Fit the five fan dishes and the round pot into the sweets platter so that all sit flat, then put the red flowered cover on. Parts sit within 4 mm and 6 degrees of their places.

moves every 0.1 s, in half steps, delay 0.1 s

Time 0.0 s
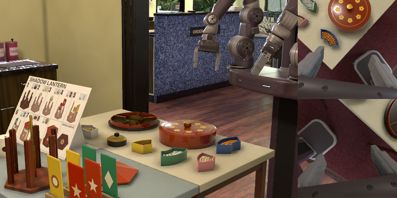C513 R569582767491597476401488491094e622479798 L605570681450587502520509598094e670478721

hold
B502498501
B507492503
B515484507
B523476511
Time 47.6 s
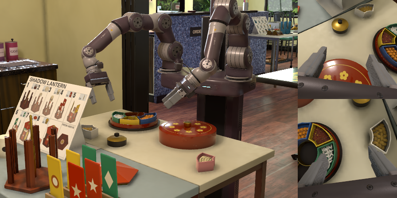C513 R451613722531587462422501438084e481528780 L518605683426567488490507599084e582509722

R455526412508516509500 L548510384499442498500
R459526419508514509500 L549510386502444499500
R464528431507514508500 L549510389503446500500
R475524453504510505500 L551510387503446500500
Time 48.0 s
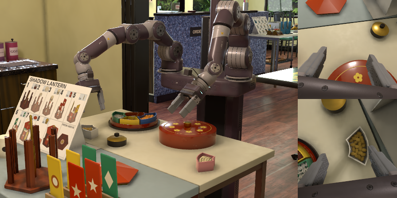C513 R441619704522591466415501447084e476541768 L528607659437567461452506588084e584512717

R488520476 L549510389503446500500
R495510491500502503500 L550506390503446500500
L550506390504448502500
L550512390504448502500
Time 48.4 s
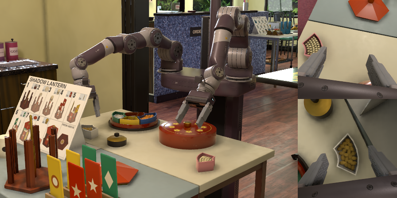C513 R437623697519593468413500450084e474550763 L538610636456569443423504564084e584519711

L549520394506450500500
L542532411506456500500
L536542429504466502500e496600474
Re499502498 L523540456501478502500e496570477
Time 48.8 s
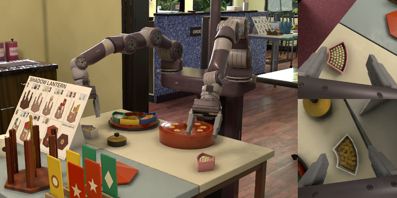C513 R437623697518593467413500451084e474550763 L548617613479572434405500531084e583539704

Re499500498 L511530480498490501500e497546487
Re499500498 L503514495e497528497
L500502500e499514498
Le496506498
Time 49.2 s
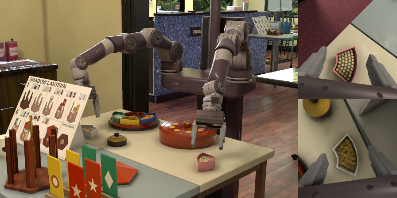C513 R437623697518593467413500451084e474549763 L551622608483572433403499524084e583545702

hold
hold
hold
hold
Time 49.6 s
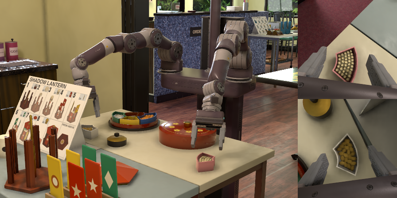C513 R437623697518593467413500451084e474550763 L550622608483572433403500524084e583545702

L500496503
R501496502
hold
L500498503
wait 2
L500508503
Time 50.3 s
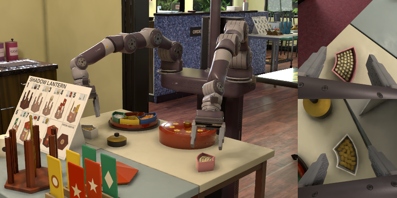C513 R437623697518593467413500451084e474549763 L550622608483572433403500524084e583545703

L498520501500498500500
L497532503
L497540503500498500490
L500536503
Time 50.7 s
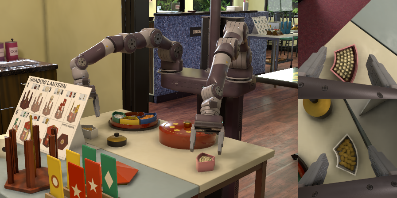C513 R437623697518593467413500451084e474549763 L549627608484572433403500523082e582549702

L501528504
L501514502
L501506502
hold
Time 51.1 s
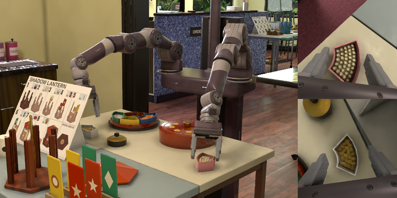C513 R437623697518593467413500451084e474549763 L549633608484572433403500523074e582555702

hold
hold
L501498502500500500478
hold
hold
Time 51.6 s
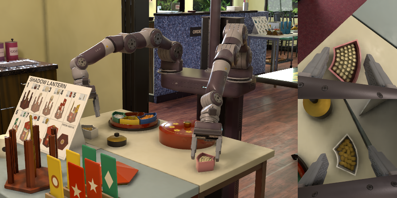C513 R437623697518593467413500451084e474549763 L549633608484572433403500523060e582555702

hold
hold
L500498503500500500492
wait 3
L501486502
L501468504
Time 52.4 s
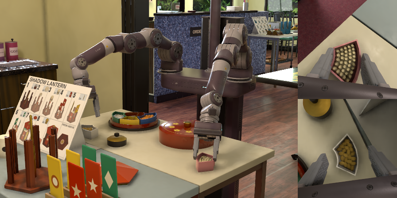C513 R437623697518593467413500451084e474549763 L549633608484572433403500523057e582555702

Re500514500 L499440508500502500500
L494418518499506498500
L483408538500516500500
L473414560500526500500
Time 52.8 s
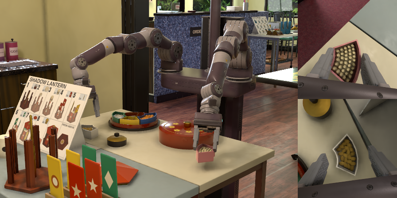C513 R437623697518593467413500451084e474551763 L549622610483572433403500525057e582545704

L463432582500534500500
L457456600500540500500
L453478614502544499500
L452492618503546500500
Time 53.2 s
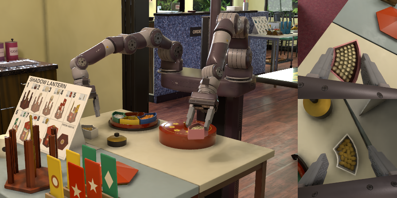C513 R437623697518593467413500451084e474551763 L542608625468571438411501546057e582521709

L450500620501548502500
L453504620501548502500
L453504620501548502500
L455504619503548500500
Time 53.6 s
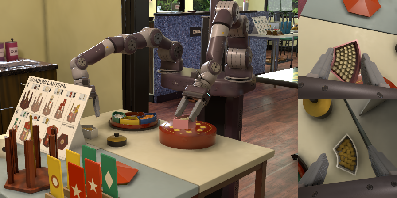C513 R437623697518593467413500451084e474551763 L532607649450572451431501572057e582512715

L455504619503548500500
L455502619501548502500
L456502620501548502500
L457502619501546502500
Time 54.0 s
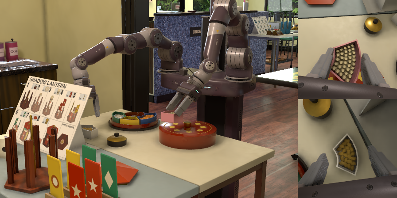C513 R437623697518593467413500451084e474551763 L523608673437572470458501591057e580508721

L459502620500548500500
L459502620500548500500
L459502620503548500500
L460502619503548500500
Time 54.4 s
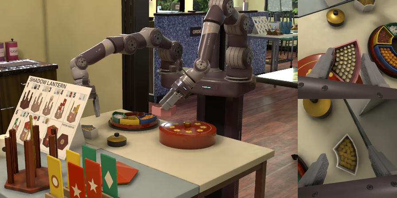C513 R437623697518593467413500451084e474551763 L514609697431572492490501599057e577507727

L463502619501548502500
L463500619501548502500
L463500619501548502500
L463500619503546500500
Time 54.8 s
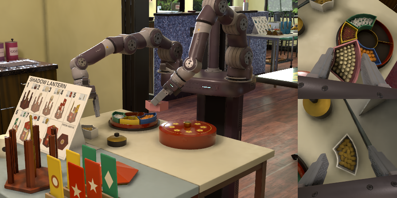C513 R437623697518593467413500451084e474551763 L506609721433572515523501597057e571507732

L465504618503546500500
L468510615500546500500
L471524601500542500500
L477536583501534502500
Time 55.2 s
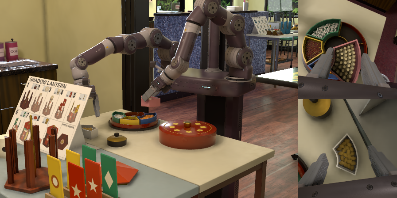C513 R437623697518593467413500451084e474551763 L498611745442573536553500585057e563509739

L488538553501520502500
L497532524501510502500
L502518506
L504506502
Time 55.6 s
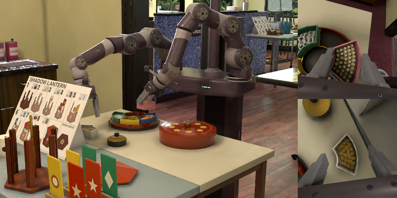C513 R437623697518593467413500451084e474551763 L495618757448572546566500575057e555515741

hold
L501498502
hold
L503500500
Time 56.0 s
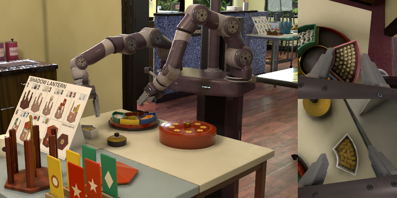C513 R437623697518593467413500451084e474551763 L495619757448572546567500575057e554516741

L504504502
L504506502
L503508500
L503508500
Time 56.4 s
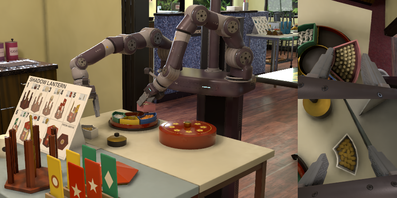C513 R437623697518593467413500451084e474551763 L495621757448572546567500575057e553517741

L503508500
L504508502
L504510502
L503510500
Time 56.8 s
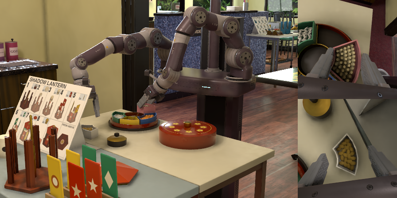C513 R437623697518593467413500451084e474551763 L495623757448572546567500575057e553518740

L502508499
L503508500
L503508500
L503510500
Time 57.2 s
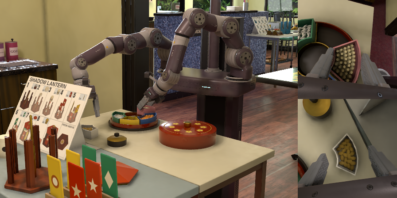C513 R437623697518593467413500451084e474551763 L495625757448572547567500575057e552520740

L503510500
L503508500
L503508500
L503508500
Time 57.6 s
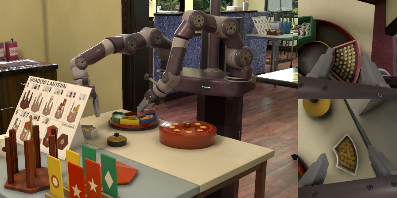C513 R437623697518593467413500451084e474551763 L495627757448572547567500575057e551522740

L501510502
L501508502498500501500
L503508500
hold
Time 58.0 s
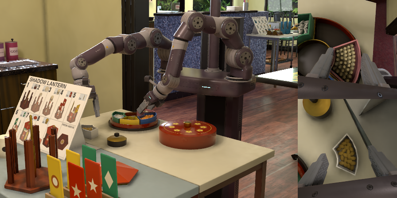C513 R437623697518593467413500451084e474551763 L495630757448572546567500575057e550524739

hold
hold
L504500502500500500518
hold
hold
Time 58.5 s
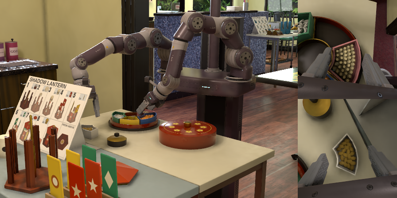C513 R437623697518593467413500451084e474551763 L495630757448572546567500575075e550524739

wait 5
L504498499
hold
hold
hold
R505510503 L503488500
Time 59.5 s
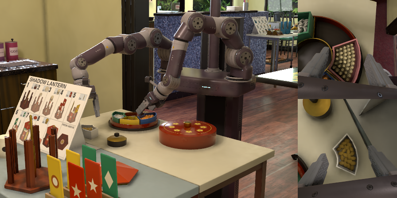C513 R437623697518593467413500451084e474551763 L495630757448572546567500575075e550524739

R507522505500498500500 L500472497
R507536505 L496452480501498502500
R507544505500498500490 L489442459503494503500
R505544503 L480450430504490505500
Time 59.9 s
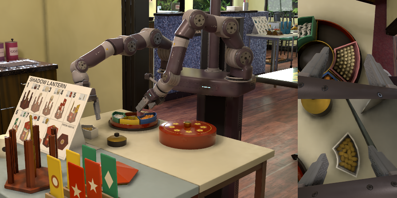C513 R438629698519593468414500450084e474555762 L494623754447571546566500575075e553519738

R504532502 L473468407505486506476
R503518500 L468484396507484508500
R503508500500500500478 L468492393505484509500
L469498394504484507500
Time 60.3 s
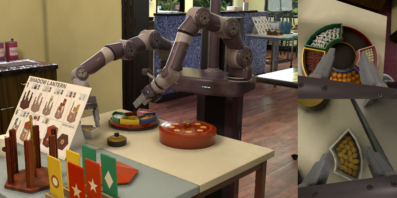C513 R438635698519593468414500449074e474558762 L489617738441568543559500581051e555519731

L469500397504484507500
R504498502 L471500406504484507500
L476500420504486507500
R504498502500500500490 L483500441501490504500
